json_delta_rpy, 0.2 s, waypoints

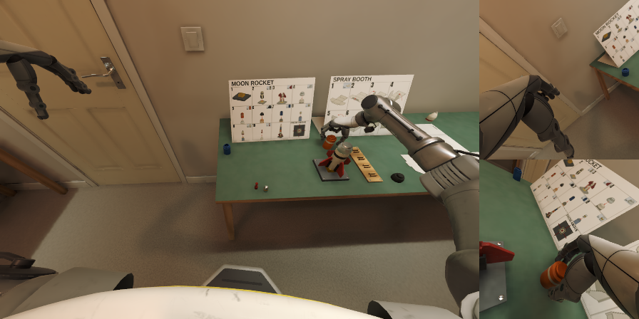R 765 -394 50, 0 -1 -100, 61 80 0, 54, tips 13 16 134, 26 86 136, 7 86 135, -11 43 71. L 470 481 383, 0 0 -100, -100 0 0, 104, tips 9 10 133, 25 -112 135, 7 -113 135, -11 -113 131. Base. Camera 132 8 592, 65 6 -76, 9 -100 0

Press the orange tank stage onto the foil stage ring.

{"right": {"position": {"x": 0.1, "y": -0.2, "z": -0.9}, "grip": 0.43, "thumb": {"thumb_x": 1.0, "thumb_y": 4.8, "thumb_z": 0.0}, "index": {"index_x": 0.0, "index_y": -4.6, "index_z": 0.0}, "middle": {"middle_x": 0.0, "middle_y": -4.6, "middle_z": 0.0}, "ring": {"ring_x": 0.0, "ring_y": -0.1, "ring_z": 0.0}}, "left": {"position": {"x": 0.1, "y": -0.1, "z": 0.1}, "rotation": {"roll": 0.0, "pitch": -0.1, "yaw": 0.0}}}
